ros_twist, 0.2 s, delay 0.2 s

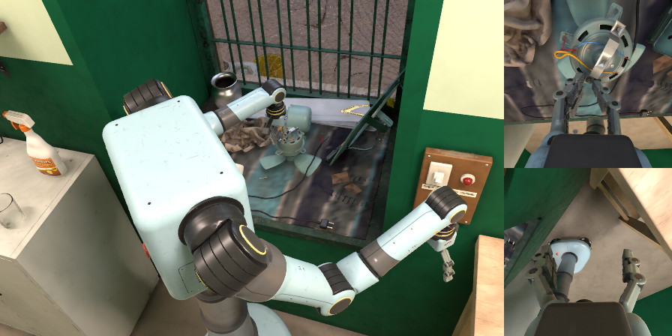R 516 -241 248, 0 0 -100, 0 -100 0, 104. L 439 462 132, 1 0 -100, 62 -79 0, 16. Camera -49 -677 1342, 21 65 -73, 90 -43 -12

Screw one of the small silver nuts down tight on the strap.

right_twist: {linear: {x: 0.000, y: 0.000, z: 0.000}, angular: {x: 0.00, y: 0.00, z: 0.00}}
right_gripper: {position: 0.104}
left_twist: {linear: {x: 0.003, y: -0.003, z: -0.002}, angular: {x: 0.00, y: 0.00, z: 0.20}}
left_gripper: {position: 0.009}
